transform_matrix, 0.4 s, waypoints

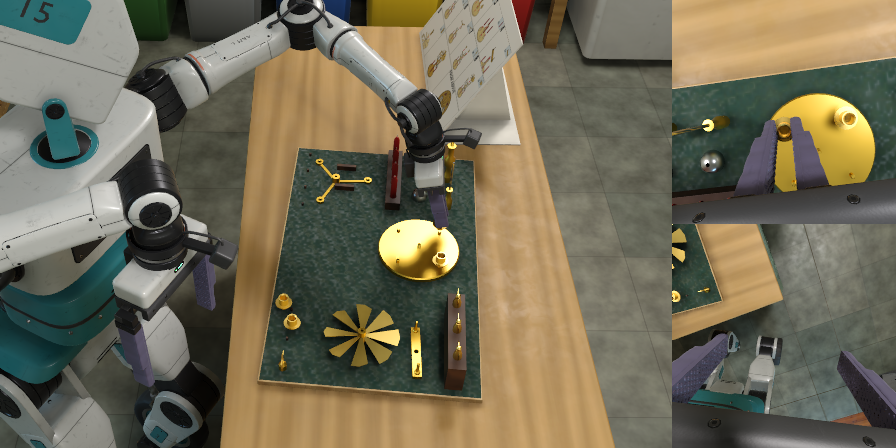R 398 -187 1197, 0 0 -100, 0 -100 0, 128. L 539 435 935, 23 11 -97, 40 -92 -1, 17. Base. Camera 888 -716 2137, -31 62 -72, 88 47 2
right matrix: 1.000 -0.001 0.001 0.398 -0.001 -1.000 0.002 -0.187 0.001 -0.002 -1.000 1.197; gripper: 0.128
left matrix: 0.889 0.399 0.227 0.539 0.384 -0.917 0.106 0.435 0.250 -0.007 -0.968 0.935; gripper: 0.017
base: 0.000 0.000 0.000

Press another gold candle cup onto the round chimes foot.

left matrix: 0.890 0.399 0.220 0.540 0.386 -0.917 0.099 0.436 0.241 -0.003 -0.971 0.921; gripper: 0.000
